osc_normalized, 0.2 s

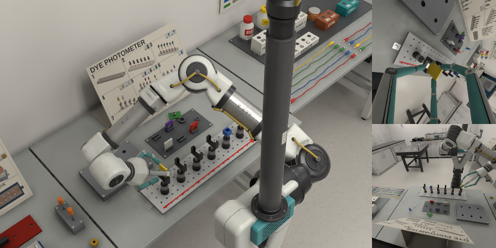R 422 17 146, 11 -68 -72, 2 -72 69, 43, tips 0 -33 199, 26 12 201, -19 10 200. Base. Camera -328 556 1406, 51 -43 -75, -65 -76 0

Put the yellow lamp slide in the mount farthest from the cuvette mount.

[-0.003, 0.003, -0.075, 0.000, 0.000, 0.000, 0.69, 0.000, 0.000, 0.000, 0.000, 0.000, 0.000, 0.000, 0.000, 0.000, 0.000, 0.000, 0.000]
